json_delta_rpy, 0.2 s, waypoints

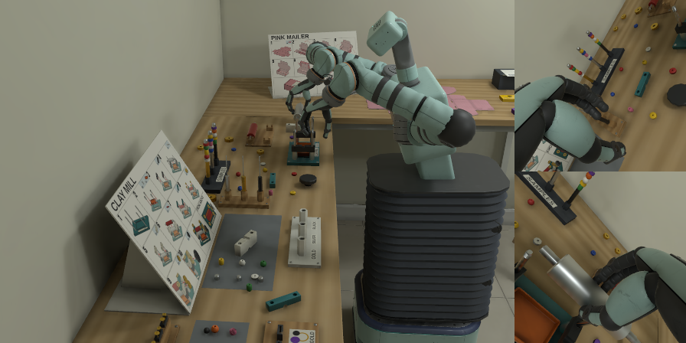R 464 -19 157, 0 0 -100, 100 0 0, 24, tips 13 22 104, 20 58 105, 5 58 105. L 403 364 226, 0 0 -100, -91 42 0, 40, tips 12 -13 105, 20 -66 105, 5 -65 106. Base. Camera 410 1788 783, 10 -90 -43, -99 -10 -2

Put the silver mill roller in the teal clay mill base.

{"right": {"position": {"x": -16.4, "y": 18.2, "z": -38.4}, "rotation": {"roll": 0.2, "pitch": 0.2, "yaw": 0.1}, "grip": 0.11, "thumb": {"thumb_x": 2.7, "thumb_y": 27.2, "thumb_z": -10.9}, "index": {"index_x": -1.1, "index_y": -14.7, "index_z": -4.9}, "middle": {"middle_x": -0.3, "middle_y": -14.5, "middle_z": -5.9}}, "left": {"position": {"x": 0.0, "y": 0.0, "z": 0.2}, "rotation": {"roll": 0.1, "pitch": 0.0, "yaw": 0.0}, "thumb": {"thumb_x": 0.1, "thumb_y": -0.1, "thumb_z": 0.0}, "index": {"index_x": -0.7, "index_y": 0.6, "index_z": -0.1}, "middle": {"middle_x": -0.6, "middle_y": -0.2, "middle_z": 0.0}}}
